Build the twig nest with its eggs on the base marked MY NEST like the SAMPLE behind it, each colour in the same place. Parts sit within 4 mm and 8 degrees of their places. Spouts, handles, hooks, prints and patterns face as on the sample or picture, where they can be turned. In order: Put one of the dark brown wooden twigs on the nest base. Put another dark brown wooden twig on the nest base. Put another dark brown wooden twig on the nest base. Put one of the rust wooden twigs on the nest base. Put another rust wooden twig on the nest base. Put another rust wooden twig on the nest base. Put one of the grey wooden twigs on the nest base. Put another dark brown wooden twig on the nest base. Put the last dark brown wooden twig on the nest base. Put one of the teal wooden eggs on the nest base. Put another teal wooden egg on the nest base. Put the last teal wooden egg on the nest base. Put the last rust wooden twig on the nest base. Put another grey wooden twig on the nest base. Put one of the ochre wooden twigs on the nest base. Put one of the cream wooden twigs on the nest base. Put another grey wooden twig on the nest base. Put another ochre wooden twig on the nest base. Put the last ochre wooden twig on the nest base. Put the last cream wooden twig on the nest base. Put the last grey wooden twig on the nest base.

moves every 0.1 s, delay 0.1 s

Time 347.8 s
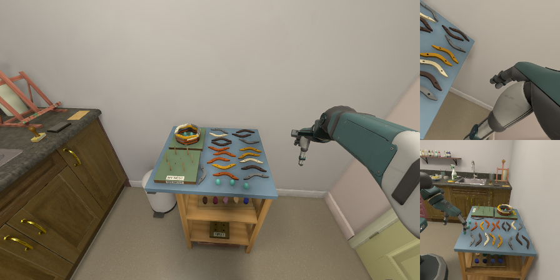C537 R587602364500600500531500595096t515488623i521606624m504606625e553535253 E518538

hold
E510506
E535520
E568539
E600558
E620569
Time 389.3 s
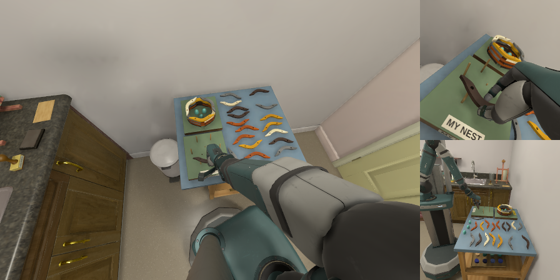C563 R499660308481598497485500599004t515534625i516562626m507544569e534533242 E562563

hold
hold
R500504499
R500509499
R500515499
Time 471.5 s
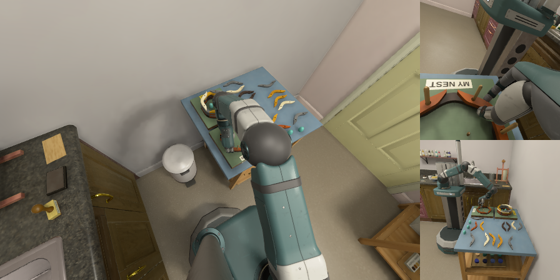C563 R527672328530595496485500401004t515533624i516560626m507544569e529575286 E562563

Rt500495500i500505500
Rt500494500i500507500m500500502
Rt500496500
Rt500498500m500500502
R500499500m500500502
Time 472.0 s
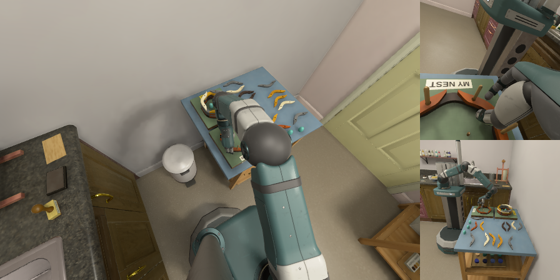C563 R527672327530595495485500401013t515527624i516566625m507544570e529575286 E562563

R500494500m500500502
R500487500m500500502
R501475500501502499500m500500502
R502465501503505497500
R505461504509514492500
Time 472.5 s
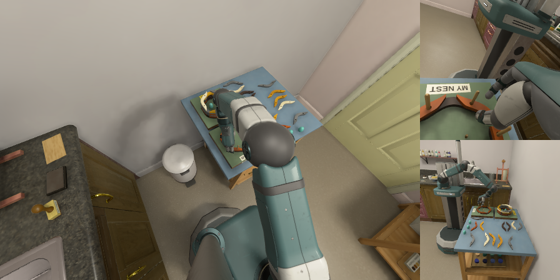C563 R527666328530595496484501401014t515526624i516568625m507544573e530571284 E562563

R508463508515523487500
R510472510518529485500
R510483510518532486500
R510491510517533487500
R511494511517534489500
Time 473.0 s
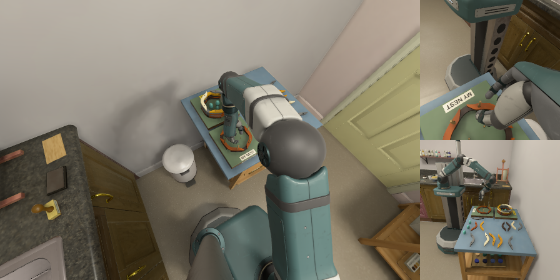C563 R532649332550586502448532421014t515526624i516568625m507544574e534559277 E562563

R512496511517535491500
R513499511516535492500
R513500512516536494500
R514501512515537495500
R515502511515537497500
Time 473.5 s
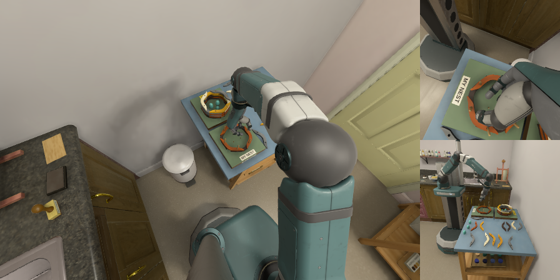C563 R539647338562578489422559480014t515526624i516568625m507544574e539553273 E562563

R515503510515537498500
R515503510515537500500
R516505509514536501500
R517505509514536503500
R517506508515537504500
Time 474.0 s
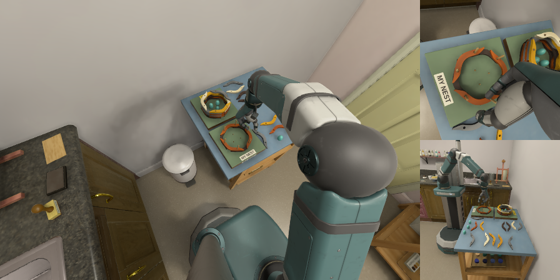C563 R546649343549582470434557549014t515526624i516568625m507544574e545549269 E562563

R517506508515537505500
R518507507514536507500
R518508506515536508500
R518508505514533509500
R511505503509520506500
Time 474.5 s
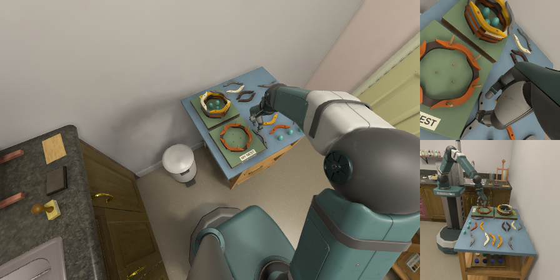C563 R554654347517594470480533592014t515526624i516568625m507544574e550545264 E562563

R504502501
hold
R501499499500500500500
hold
R501501500501502501500
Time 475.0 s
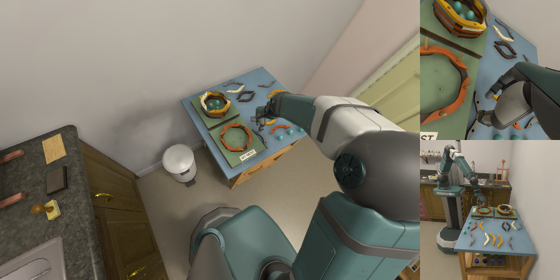C563 R557655348507597476496525597014t515526624i516568625m507544574e551544263 E562563

R507506502507514505500
R515510503513527510500
R520513503516533513500
R520515503516532515500
R518517502516529515500
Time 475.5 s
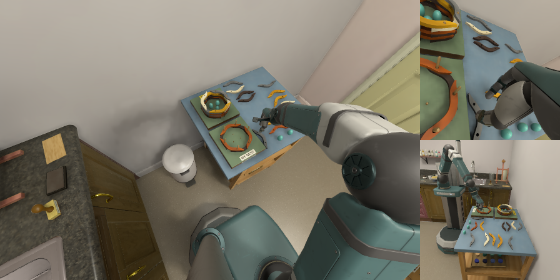C563 R561659350489599492527511596014t515526624i516568625m507544574e554543262 E562563

R516518500515525514500
R512517499511518510500
R508513500506510506500
R504508500503504502500
hold
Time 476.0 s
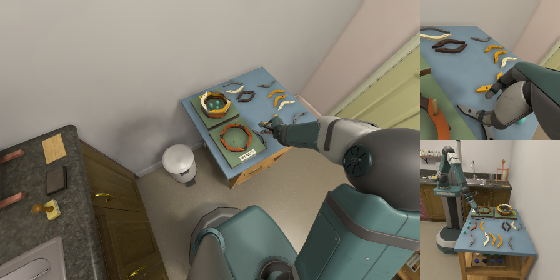C563 R568667351471593522561501579014t515526624i516568625m507544574e558547266 E562563

R501500500500500500500
hold
hold
R500504500
R501510500
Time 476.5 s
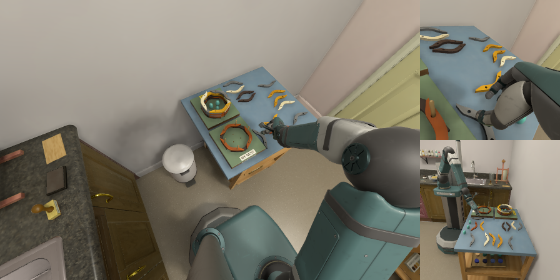C563 R568668352471593523562500579014t515526624i516568625m507544574e558548266 E562563

R501518501
R502522501
R501520500
R500516500
R500511500
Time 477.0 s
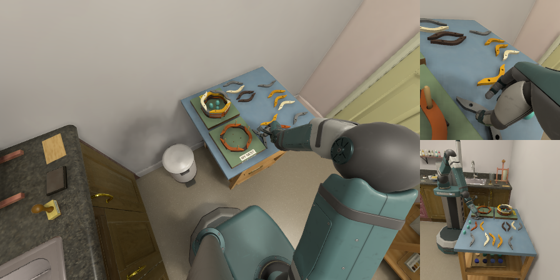C563 R569677352471593522562500579014t515526624i516568625m507544574e560553272 E562563

R501507500
R501504499
hold
hold
Rt500504500i500495500
Rt500501500i500499500
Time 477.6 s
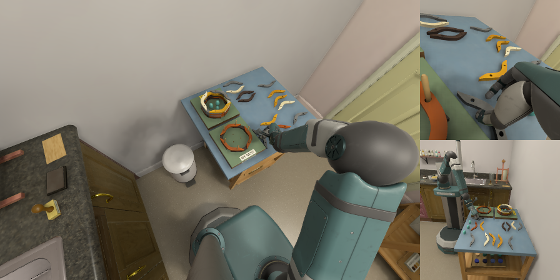C563 R569680352471593523562500579014t515527624i516568625m507544574e560556274 E562563

Rt500502500i500498500m500500498
R500501501t500503500i500498500m500500497
R500500501
R500494500m500500497
R500486500t500503499i500498499
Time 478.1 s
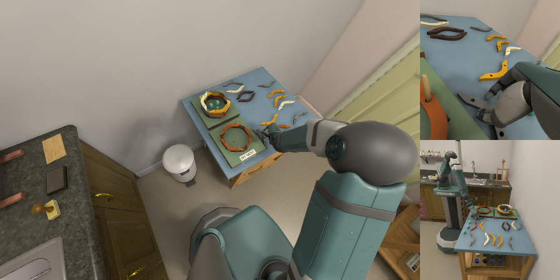C563 R569680352471593522562500579009t515529624i516564625m507544571e560556274 E562563

R499472500i500498499
R498469500t500499500i499500500m499500502
R499482499t500502501i500498501m499500505
hold
Ri501496500
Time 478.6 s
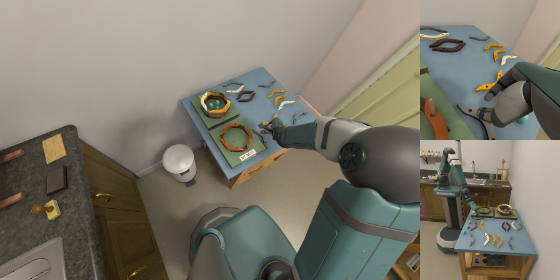C563 R568669352471593523562500579007t515531624i515562625m506544572e559549268 E562563

Ri500498499
Rt500503499i500496499m500500498
R500503500t500501499i500499499
R501507500t499497500i499504501m500500499
R501513500501501501500t499492501i499509501m500500501
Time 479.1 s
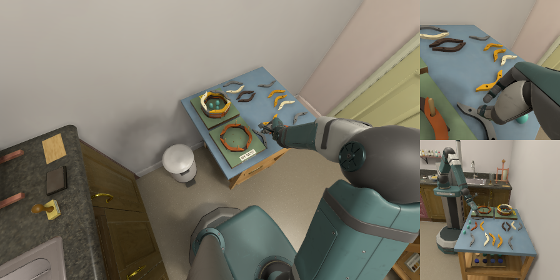C563 R568670352471593523562500579000t516535624i516557625m506544573e559549268 E562563

R502519500t499492501i499509501
R502519500501501500500
R501515499t500497500
R500510499
R500507500500500500500i500501500
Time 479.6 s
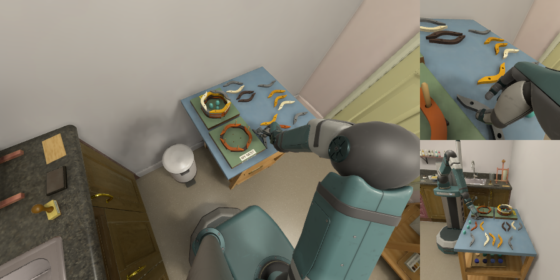C563 R569678352470592524563500578013t515527625i515566626m506544574e560554273 E562563

hold
R500501500
R500501500
hold
Rt501503500i500497500
Rt500505500i500495500
Ri500495500
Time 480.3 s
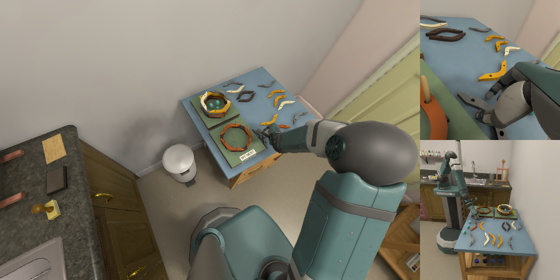C563 R569680352470592524563500578013t515527624i515566626m506544574e560556274 E562563

Rt500505500i500494500
Rt499505500i500495500
R501500500t499505500
Rt500504499i501496499
Rt500504499i501496499m500500498
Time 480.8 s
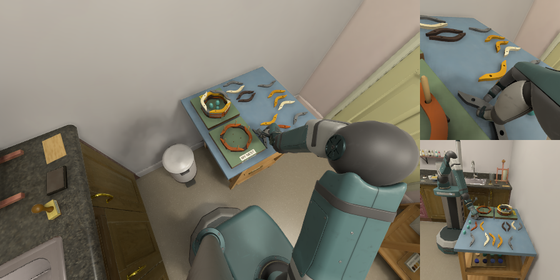C563 R569680352470592524563500578005t516532625i516559626m506544574e560555274 E562563

Rt500505499i501494499m500500497
R500500500m500500497
Rm500500497
Ri500496499
Rt500504499i500497499m500500499
R500496500t500503499m500500501
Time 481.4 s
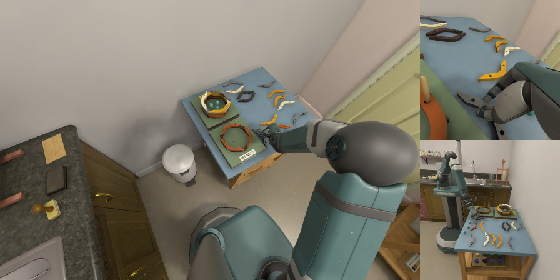C563 R569680352470592524563500578004t516532625i516558626m506544570e560555274 E562563

R500490500
R499477500i500498499
R497464500t500503499m500499501
R489457500500498500500m500499501
R478456501500495500500m500500501
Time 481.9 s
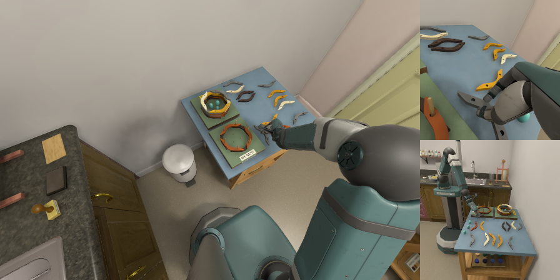C563 R568668352470592524562500578004t516532625i516559626m506544571e559549268 E562563

R466462501500493500500t500505499i501496499
R457469500499491500500i501495499m500500499
R451478499499490500500m500500498
R448485498500490500500
R446489495500489500500i500496499
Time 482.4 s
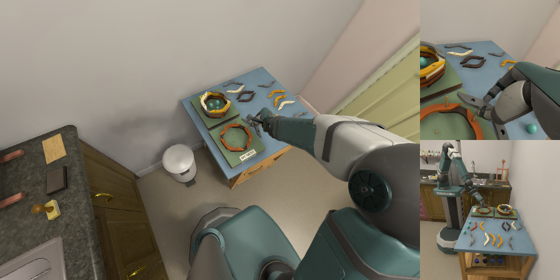C563 R547652352467593519550500587003t515532625i516558626m506544571e550539256 E562563

R445493492500489500500t501503499i500497499
R445496490500489500500
R445499488500489500500m500500501
R446501486500489500500
R447502484500489500500t500504499
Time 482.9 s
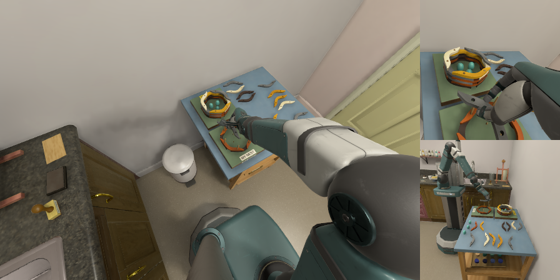C563 R519649347465593512531500595004t516532625i516558626m506544571e541537253 E562563

R449503482500489500500t500505499i501496499
R454505482500490500500m500500499
R464505485500493501500
R476503489500495501500
R487501493m500500499
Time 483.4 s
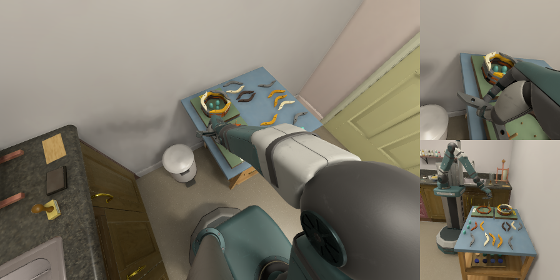C563 R497651338463593506514500599004t516532625i516559626m506544570e534537251 E562563

Rt500504499
hold
R499500500i500497499
Rt501503499m500500501
B505500500
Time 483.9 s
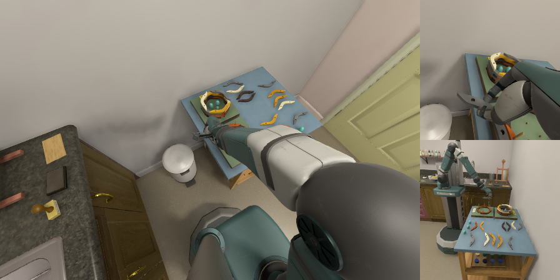C563 R494651337463593505513500599004t516532625i516559626m506544570e533537251 E562563

Rt501504499 B516500500
Ri500495499 B531500500
Rt500505499m500500499 B544500500
B553500500
Rt500504499i501496498 B559500499
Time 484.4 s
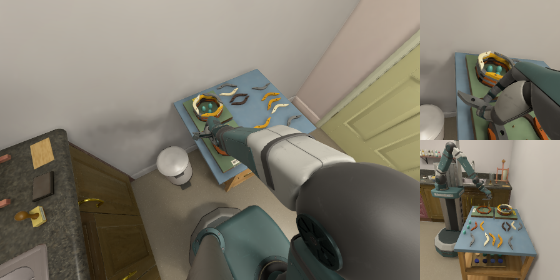C563 R495651337463593505513500599004t516532625i516558626m506544570e530537250 E562563

B561500499
Rt500503499i500497499 B558500500
Rt500505499i500496499m500500501 B552500500
B542500500
Rm500499500 B529500500
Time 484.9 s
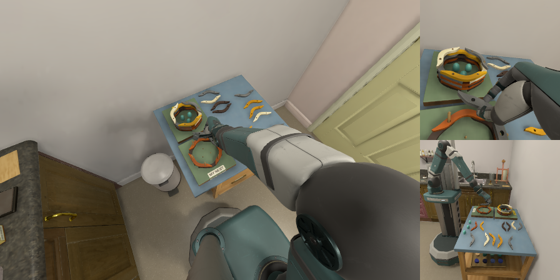C563 R494651337463593505513500599004t516532625i516558626m506544570e530537250 E562563

Rm500500499 B515500500
hold
hold
hold
hold
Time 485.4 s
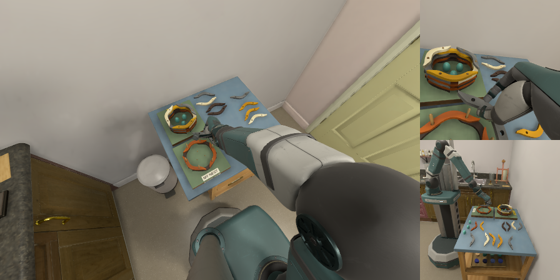C563 R494651337463593505513500599004t516533625i516558626m506544570e533537251 E562563

hold
hold
R500504500
R499508501500501501500
R499511501
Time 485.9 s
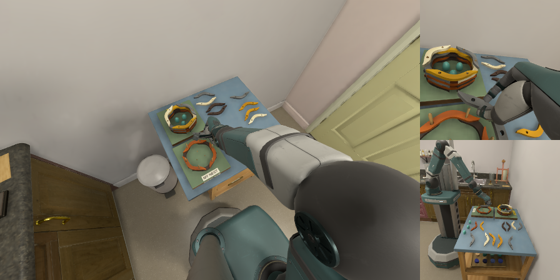C563 R494653337463593505513500599004t516533625i516558626m506544570e532538251 E562563

R499511500
R500509500
R500508500
R500508500
R500507500
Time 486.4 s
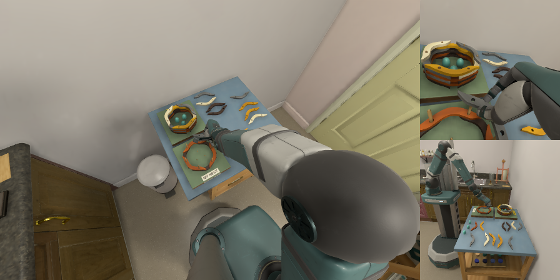C563 R494658337462592505513500599004t516533625i516558626m506544570e531540255 E562563

R501506500
R501506500
hold
hold
hold
